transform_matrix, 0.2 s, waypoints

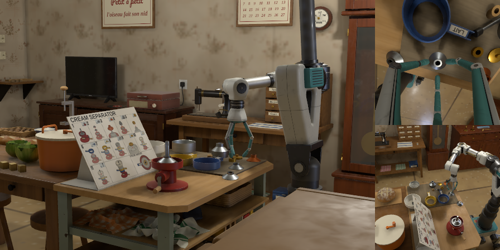R 400 -240 70, 0 0 -100, -18 -98 0, 51, tips 0 -32 199, 28 16 200, -28 16 199. Base. Camera -628 1770 526, 53 -83 -14, -84 -54 1
matrix: 0.985 -0.175 0.001 0.400 -0.175 -0.985 0.002 -0.240 0.001 -0.002 -1.000 0.070; gripper: 0.051; thumb: 0.000 -0.032 0.199; index: 0.028 0.016 0.200; middle: -0.028 0.016 0.199
base: 0.000 0.000 0.000

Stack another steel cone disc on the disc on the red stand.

matrix: 0.983 -0.184 0.003 0.400 -0.184 -0.983 0.001 -0.242 0.002 -0.001 -1.000 0.062; index: 0.028 0.015 0.199; middle: -0.028 0.016 0.200
